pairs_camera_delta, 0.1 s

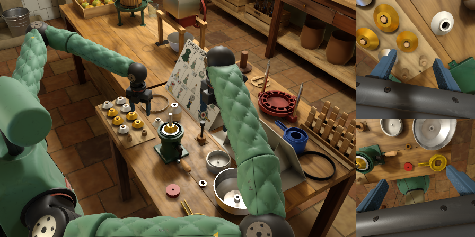R 118 -4 1113, 0 76 65, 55 54 -64, 110. L -173 -33 1587, 0 76 65, 92 25 -30, 69. Base. Camera 1112, 0 -76 -65

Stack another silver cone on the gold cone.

R: position x=+0 y=+0 z=+0 rotation rx=+0.1 ry=+0.0 rz=+0.0 | L: position x=-49 y=+21 z=+4 rotation rx=+0.4 ry=-0.7 rz=-0.5 | base forward=+0 left=+0 turn_left=+0.0
